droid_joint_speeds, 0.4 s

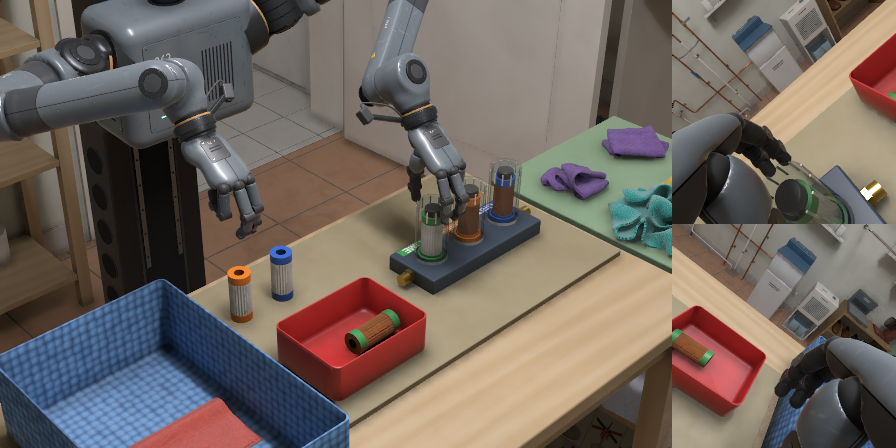R joints 62 85 -40 112 -103 78 -136, 535 -210 1078, 0 0 -100, 100 0 0, 49, tips 17 14 123, 26 79 125, 6 80 125, -13 40 67. L joints 112 74 -118 122 61 -47 83, 595 160 981, -1 0 -100, -100 4 1, 68, tips 16 -5 124, 27 -89 125, 6 -89 124, -13 -40 67. Torso joints 611. Base. Camera 1737 -1019 1990, -64 54 -54, 65 76 -1

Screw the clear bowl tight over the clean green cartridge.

[0.00, 0.00, 0.00, 0.00, -0.01, 0.00, 0.01, 0.49, 0.000, 0.000, 0.000, 0.000, 0.000, 0.000, 0.000, 0.000, 0.000, 0.000, 0.000, 0.000, 0.08, -0.64, 0.13, -0.31, 0.62, -1.19, 1.64, 0.29, 0.000, 0.000, 0.000, 0.000, 0.000, 0.000, 0.000, 0.000, 0.000, 0.000, 0.000, 0.000, 0.003, 0.000, 0.000, 0.000]
